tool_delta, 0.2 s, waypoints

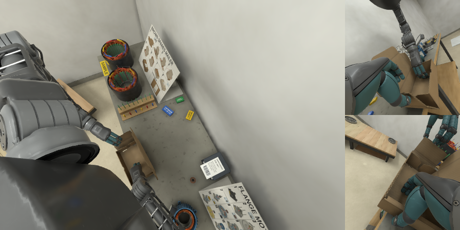R -191 909 -19, 6 99 -12, -51 13 85, 67, tips 15 3 124, 21 86 125, 4 85 125, -12 82 121. L -316 797 153, 42 88 -22, -77 47 43, 47, tips 14 -16 125, 21 -78 125, 4 -78 125, -13 -79 122. Base. Head 55 69. Camera 931, 0 93 36, 100 0 0

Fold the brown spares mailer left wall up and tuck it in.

R499496513506499500498t500504501i500501501m500501501r500500500 L522462512501500500498t501498500i500500500m500500500r500500500 B500500500
